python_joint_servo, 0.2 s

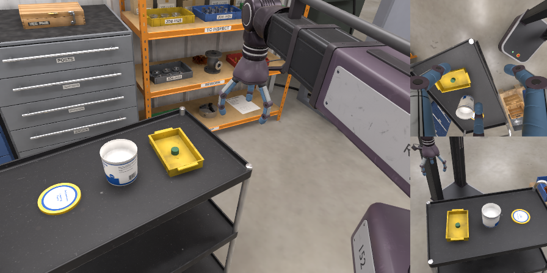R joints 57 79 76 0 -89 -147, 373 -502 1137, 0 -1 -100, 0 100 -1, 107, tips 0 -65 147, 52 30 147, -52 30 147. Torso joints 903. Camera 302 198 1561, 19 -77 -61, -95 -29 7
arm.servo_j([0.996, 0.079, 0.076, -0.006, -1.561, -2.567])
arm.gripper.move(0.107)
arm.move_thumb(0.000, -0.065, 0.147)
arm.move_index(0.052, 0.030, 0.147)
arm.move_middle(-0.052, 0.030, 0.147)
torso.move(0.903)

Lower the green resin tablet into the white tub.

arm.servo_j([0.927, 0.106, 0.103, -0.013, -1.554, -2.498])
arm.gripper.move(0.089)
arm.move_thumb(0.000, -0.057, 0.147)
arm.move_index(0.042, 0.024, 0.147)
arm.move_middle(-0.042, 0.024, 0.147)
